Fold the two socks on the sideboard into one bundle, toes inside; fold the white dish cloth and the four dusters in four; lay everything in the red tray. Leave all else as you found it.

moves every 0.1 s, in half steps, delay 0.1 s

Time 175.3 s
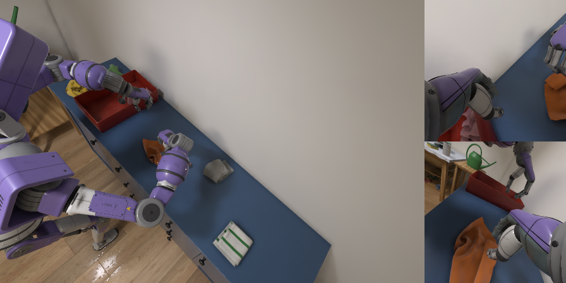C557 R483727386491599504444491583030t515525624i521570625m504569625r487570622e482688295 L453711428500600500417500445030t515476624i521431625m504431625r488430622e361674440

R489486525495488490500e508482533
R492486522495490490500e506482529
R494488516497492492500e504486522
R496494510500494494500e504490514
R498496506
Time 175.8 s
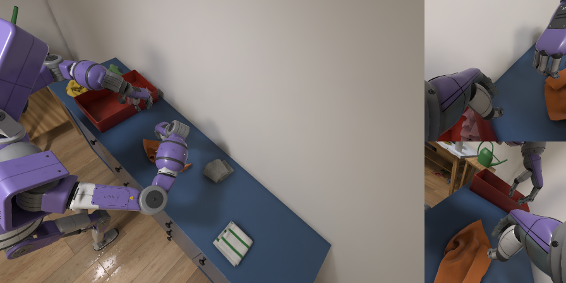C557 R480724392500600500436500577030t515525624i521570625m504569625r487570622e484683304 L453711428500600500417500445030t515476624i521431625m504431625r488430622e361674440

R499498502 L500500500
R500498500500500500500
hold
hold
R496518505
R494536510
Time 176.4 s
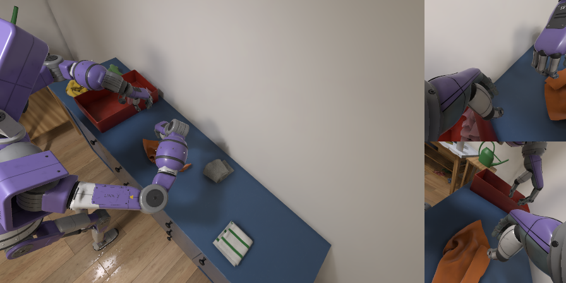C557 R480723392500600500435500576030t515525624i521570625m504569625r487570622e484682304 L453711428500600500417500445030t515476624i521431625m504431625r488430622e361674440

R492544512
R494542510498500499500
R492542512
R492542512
R498532506
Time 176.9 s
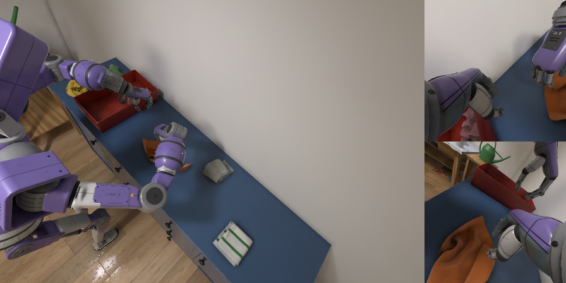C557 R478734395500600500435500576030t515525624i521570625m504569625r487570622e482687307 L453711428500600500417500445030t515476624i521431625m504431625r488430622e361674440

R499524502
R498522499
R500520500
R500518500
R500518500
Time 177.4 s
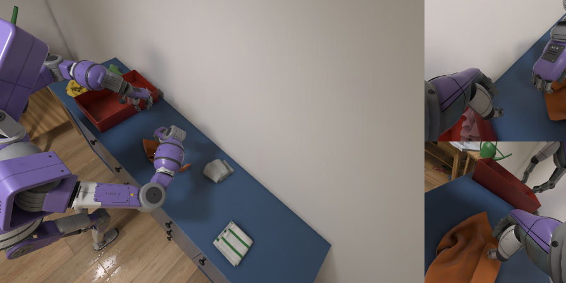C557 R478741396500600500435501576030t515524624i521570625m504569625r487570622e481690308 L453711428500600500417500445030t515476624i521431625m504431625r488430622e361674440

R500512500
hold
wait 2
R501500498t500502500i500497500m500497500r500497500
Rt500504500i500496500m500496500r500495500
R503500497i500496500m500496500r500495500
